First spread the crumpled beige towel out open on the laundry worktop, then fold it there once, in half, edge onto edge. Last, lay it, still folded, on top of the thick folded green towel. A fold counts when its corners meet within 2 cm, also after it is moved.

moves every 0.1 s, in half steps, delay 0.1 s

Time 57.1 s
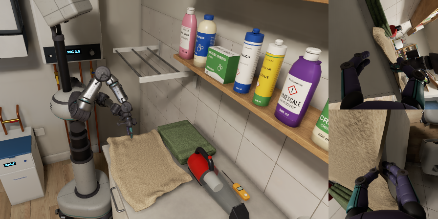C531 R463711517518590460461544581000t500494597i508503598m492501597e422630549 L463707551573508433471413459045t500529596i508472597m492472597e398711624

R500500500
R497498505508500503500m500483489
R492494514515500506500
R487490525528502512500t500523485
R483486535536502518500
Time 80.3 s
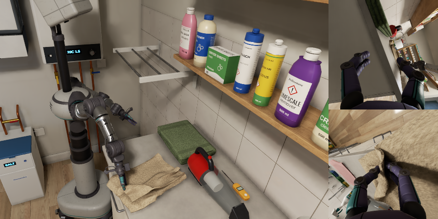C531 R467705422525586455487549586005t500491596i508507597m492507597e427640480 L463707551573508433471413459045t500529596i508472597m492472597e398711624

R500496503502500501500t500486500i500514500m500514500
R500496500t500493500i500506500m500507500
R501496498t500498500m500502500
R501494498t500501500
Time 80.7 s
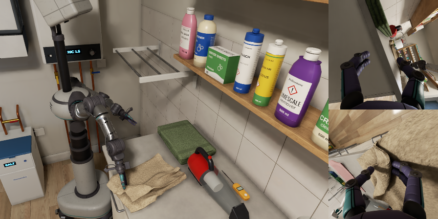C531 R467704423524587456487548587032t500478596i508521596m492521597e427639480 L463707551573508433471413459045t500529596i508472597m492472597e398711624

R499492502501502498500
R498486503505508496500t500498500i500502500m500502500
R498474506511516491500
R500462507516524484500
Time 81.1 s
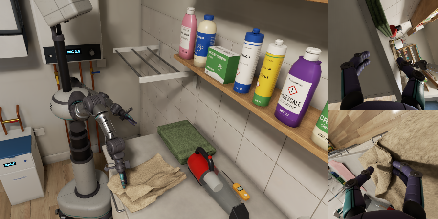C531 R467702423524587457491546588032t500478596i508521596m492521597e426638481 L463707551573508433471413459045t500529596i508472597m492472597e398711624

R506462502520532478500e497490508
R513470492523540474500e511506505
R522480479524544473500e521524495
R529488469525544471500e525540486
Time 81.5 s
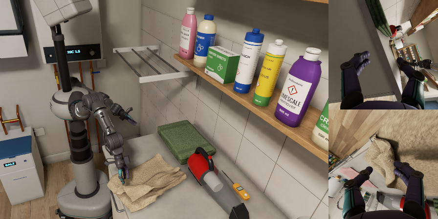C531 R469694423529589464522531593035t500476596i508523596m492523597e427639481 L463707551573508433471413459045t500529596i508472597m492472597e398711624

R529492466522540472500e520544478
R526494470520538475500
R519496479515528481500
R512498486509518487500
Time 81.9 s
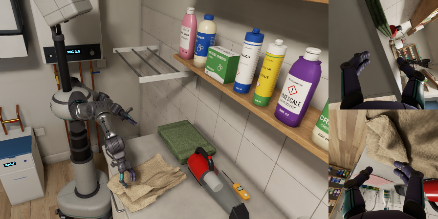C531 R475693416537587468553509585035t500476596i508523596m492523597e430648476 L463707551573508433471414459045t500529596i508472597m492472597e398711624

R506498492505510493500
hold
hold
hold
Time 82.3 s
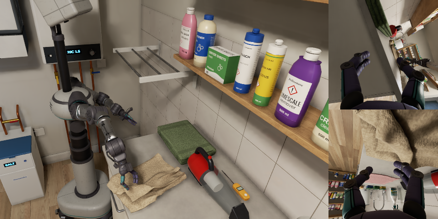C531 R476693414538587468558504581035t500476596i508523596m492523597e430650475 L463707551573508433471413459045t500529596i508472597m492472597e398711624

R501506498503498495500t500502500i500499500m500499500
R505516493508496489500t500509498i500494499m500494499
R506528487511496481500t500502500i500499500m500499500
R507538483514494476500
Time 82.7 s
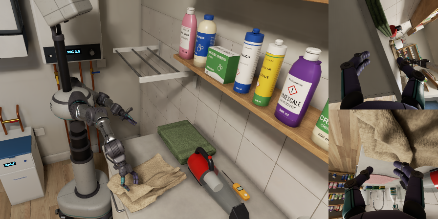C531 R477695414544586473556497583029t500480595i508520596m492520596e428653472 L463707551573508433471413459045t500529596i508472597m492472597e398711624

R506542485515494479500e488564472
R505540486511496484500e495570479
R503534492505496489500t500499500
R500530497502498494500
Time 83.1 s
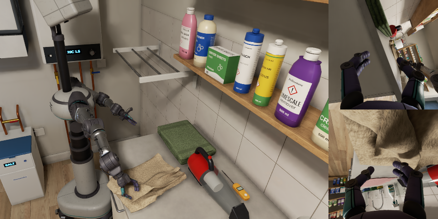C531 R478704411557580482552482583031t500479596i508521596m492521596e426666467 L463707551573508433471413459045t500529596i508472597m492472597e398711624

R500522500501500498500
R502512501t500502500i500499500m500499500
R500506503t500505500i500496500m500495500
R502500504
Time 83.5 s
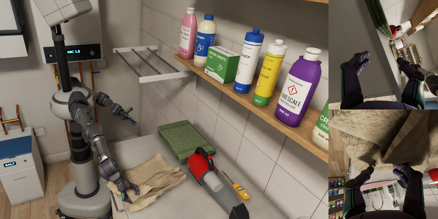C531 R478708411558579483551481584031t500479596i508521596m492521596e426668466 L463707551573508433471414459045t500529596i508472597m492472597e398711624

R501498506t500505500i500496500
R503498507t500505500i500496500m500496500
R504500505t500505500i500496500m500496500
R504500505t500505500i500496500m500496500
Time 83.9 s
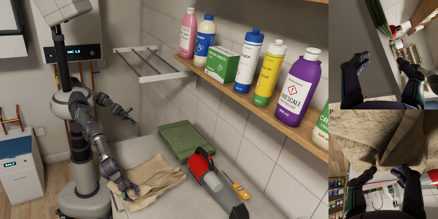C531 R479708412558580483551481584020t500485596i508516596m492516596e427665467 L463707551573508433471413459045t500529596i508472597m492472597e398711624

R503498507t500505500i500496500m500496500
R503498507t500505500i500496500m500496500
R504500505t500505500i500496500m500496500
R502500504t500505500m500496500
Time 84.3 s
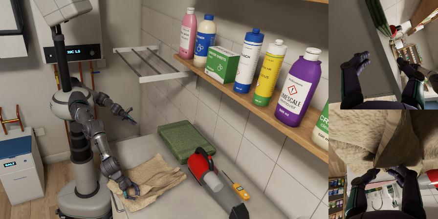C531 R480708413558579483551481584010t500491596i508512596m492511597e427664468 L463707551573508433471413459045t500529596i508472597m492472597e398711624

Rt500505500i500497501m500495500
Rt500505500i500496501m500495500
Rt500506500m500495500
Rt500507499i500494499m500494499
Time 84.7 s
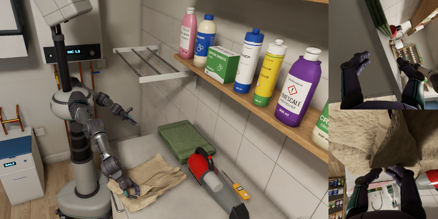C531 R480708413558579483551481584004t500494597i508509598m492509598e427663468 L463707551573508433471413459045t500529596i508472597m492472597e398711624

Rt500508499i500493499m500493499
Rt500503498i500493499m500491498
Ri500493499
Ri500492499m500494498
R500500500i500491499m500496498
